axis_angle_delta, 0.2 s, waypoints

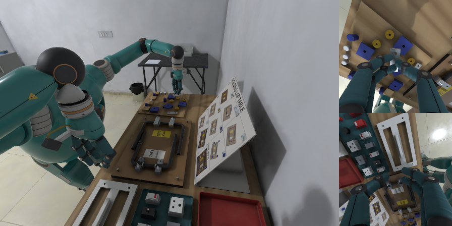R 406 -345 238, 0 0 -100, -97 25 0, 26, tips 0 -22 145, 12 21 147, -12 20 147. L 502 332 101, 0 1 -100, 52 -85 -1, 0, tips 0 8 144, 12 -14 148, -12 -4 143. Base. Camera 647 -591 563, -18 82 -55, 98 19 -4

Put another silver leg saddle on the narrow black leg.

right position: 0.0 0.0 0.0; gripper: 2.6; thumb: 0.0 0.0 0.0; index: 0.0 0.0 0.0; middle: 0.0 0.0 0.0
left position: -0.8 -5.6 0.0; rotation: -0.05 0.00 1.00 6.5; thumb: 0.0 -1.0 -0.5; index: 0.0 1.3 -0.6; middle: 0.0 0.1 0.0
base: 0.0 0.0 0.0
